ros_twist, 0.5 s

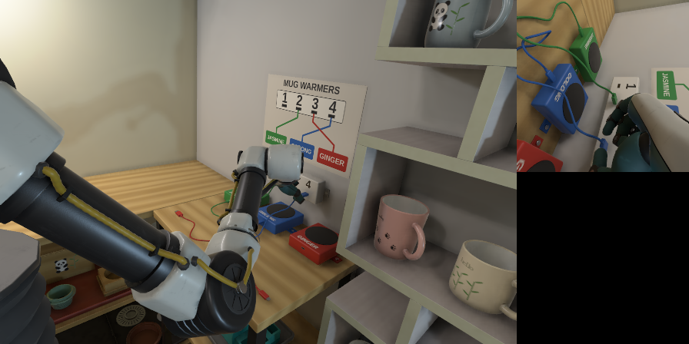R 598 -475 134, 44 -53 -73, 79 61 2, 9, tips 17 29 106, 18 63 107, 6 43 73, -10 40 66, -21 39 59. Base. Camera -142 -464 472, 93 12 -35, 16 -98 8

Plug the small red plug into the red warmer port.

twist: {linear: {x: -0.114, y: 0.023, z: -0.050}, angular: {x: 0.14, y: 0.01, z: -0.68}}
gripper: {position: 0.008}
thumb: {thumb_x: 0.000, thumb_y: 0.000, thumb_z: 0.000}
index: {index_x: 0.001, index_y: 0.002, index_z: 0.002}
middle: {middle_x: 0.000, middle_y: 0.000, middle_z: 0.000}
ring: {ring_x: 0.000, ring_y: 0.000, ring_z: 0.000}
little: {little_x: 0.000, little_y: 0.000, little_z: 0.000}
cmd_vel: {linear: {x: 0.000, y: 0.000}, angular: {z: 0.000}}
